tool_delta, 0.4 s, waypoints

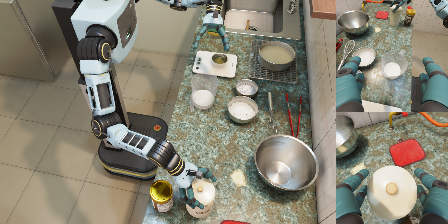R 79 940 361, 61 74 -27, -48 7 -88, 85, tips 19 -51 131, 19 51 131, -19 55 130, -19 -56 130. L 148 813 941, -8 63 -77, -100 -6 6, 112, tips 19 66 131, 19 -66 131, -19 -66 131, -19 66 131. Camera 1093, -3 80 60, 100 4 0

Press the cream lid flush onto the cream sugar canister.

R489499512500499501501t500500501i500501500m500454496r500547496 L499499499
